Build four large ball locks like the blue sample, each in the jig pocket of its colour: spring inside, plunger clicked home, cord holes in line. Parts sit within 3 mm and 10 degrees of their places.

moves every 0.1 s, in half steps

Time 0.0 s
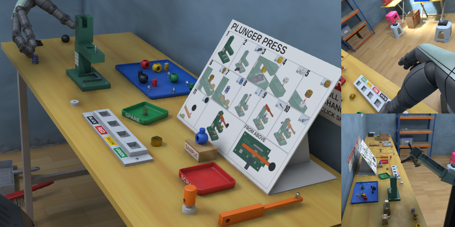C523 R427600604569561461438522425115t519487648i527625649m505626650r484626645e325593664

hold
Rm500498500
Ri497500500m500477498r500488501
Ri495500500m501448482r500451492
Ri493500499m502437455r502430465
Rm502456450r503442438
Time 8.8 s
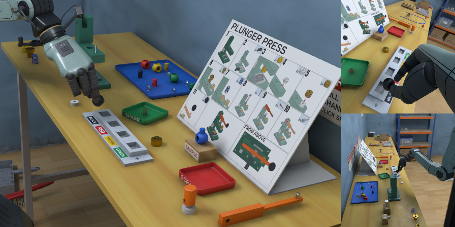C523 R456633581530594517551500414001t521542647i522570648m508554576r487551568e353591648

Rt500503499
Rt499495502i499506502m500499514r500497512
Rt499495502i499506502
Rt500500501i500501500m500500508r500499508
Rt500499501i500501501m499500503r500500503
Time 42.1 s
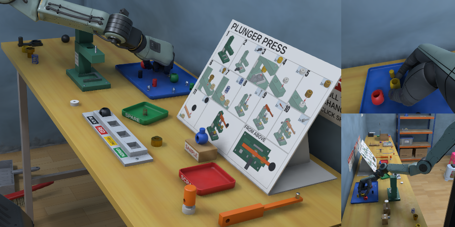C523 R496646683497577564600500504015t519531649i521578650m508553589r487548580e386580654

Rt501510498i501491498
R500494500t500511498i501490498m500500496r500500496
R500484500m500500496r500500497
R497466494504504499500t501511497r500500497
R494448487510510499500m500500496r500501497
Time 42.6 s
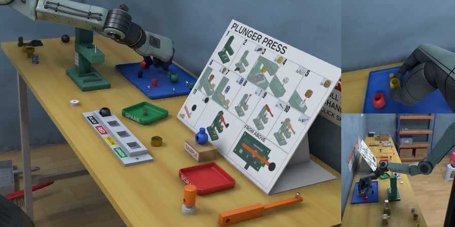C523 R495640682499575566600500502014t519532649i521578650m508553582r487549573e384581654

R488432471514518500500
R481422454518526499500t501510498m500500496r500501497
R473426439516530498500
R467438426510530499500m500501497r500501497
R464452416506532499500
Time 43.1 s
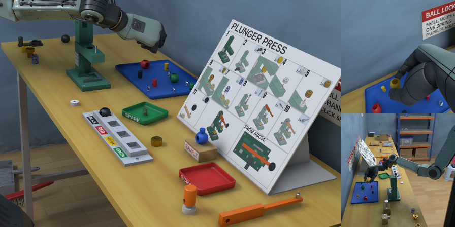C523 R490621667518567572597500476014t519532648i520578650m508554577r487550569e368588653

R465464408504532499500
R464478404502532500500m500500499r500501499
R466488402500534502500
R466496402498534502500
R468500402498534500500
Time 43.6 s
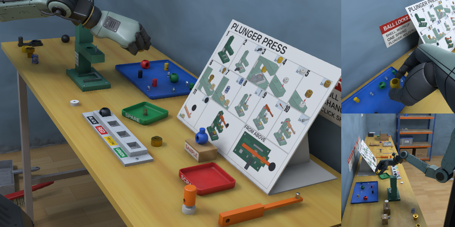C523 R482616643538567564586500449014t519532649i520578650m508554576r487551568e355591654

R469506399500536500500
R469512399500536500500
R472516401498536500500
R472518403498536502500
R474520403500536500500
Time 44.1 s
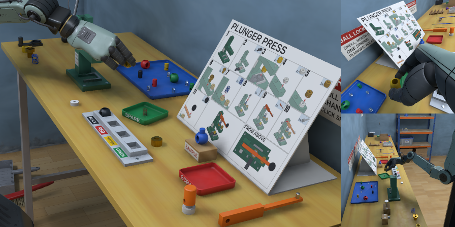C523 R474619612558567547563500422014t519532649i520578650m508554576r487551568e348592655

R476524402500536500500
R476526402498536500500
R476526402498536502500
R478526402499534504500
R482526402497532505500
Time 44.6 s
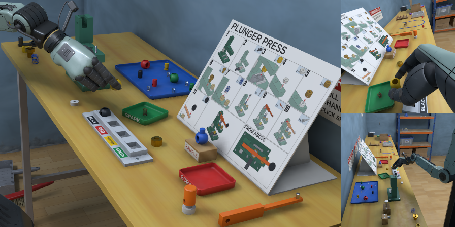C523 R468626585569567526535501406014t519532649i520578650m508554576r487551567e348592653

R484524401495532507500
R486522401495532511500
R489518409496528513500
R493516420496522515500
R495512436498518512500
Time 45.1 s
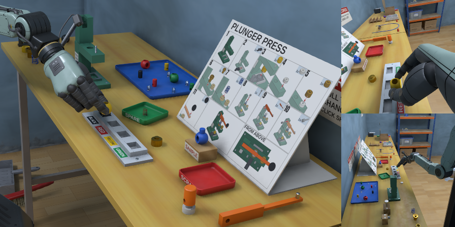C523 R465631562567573509513500401014t519532649i520578650m508554576r487551567e356590645

R498506458499512508500
R499502478499506506500
hold
hold
hold
